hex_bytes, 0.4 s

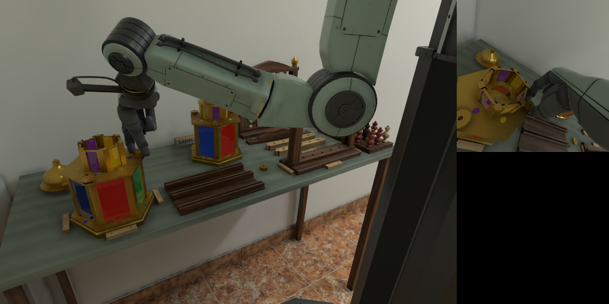R -211 268 586, 1 100 2, -32 -2 95, 0, tips 5 45 149, 35 68 150, 8 54 83, -13 49 74. Base. Camera 423, 0 43 90, 100 1 0

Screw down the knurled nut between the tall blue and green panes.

800800800800800800FFF8487CD7F17E682A7F8800800800800800800800800800
